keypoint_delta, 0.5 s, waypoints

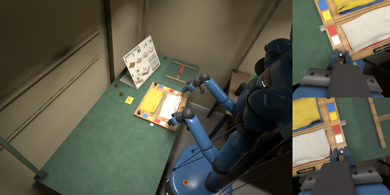R 402 1014 980, -43 87 23, 47 0 88, 21. L 266 1017 666, -25 91 32, 80 1 60, 21. Base. Camera 1069, 7 75 65, 100 -9 0

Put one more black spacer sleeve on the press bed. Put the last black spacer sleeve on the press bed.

R500513500509499518490499482 L500513500483500488516500513 B500500500
